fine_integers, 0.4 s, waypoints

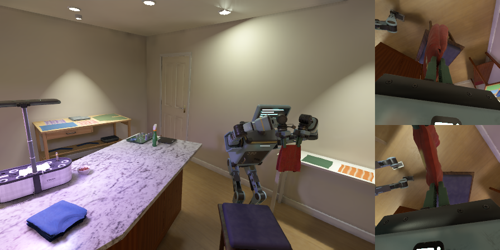R 527 -57 252, 14 19 -97, 99 0 14, 6. L 526 66 252, 13 -23 -96, 99 -1 14, 7. Base. Camera 1690 -1060 727, -95 21 -25, 20 98 5
52731,-5698,25183,-21692,-21967,-3565,642,52580,6597,25227,20626,20126,-916,719,0,0,0

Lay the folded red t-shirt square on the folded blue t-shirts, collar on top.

52599,-5728,25267,-21712,-21966,-3567,674,52451,6589,25288,20630,20102,-908,688,9389,-3111,-1096
